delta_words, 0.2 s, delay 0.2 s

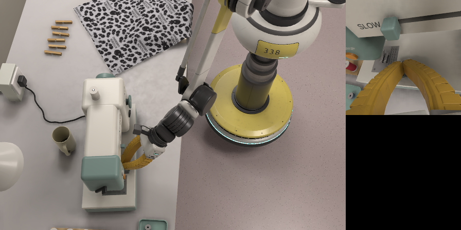R -182 1222 444, -69 67 -28, -29 10 95, 0. Camera 1321, -2 89 46, 100 2 0

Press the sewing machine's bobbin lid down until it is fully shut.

R right 7 down 20 near 5 tipaway 0 open 1
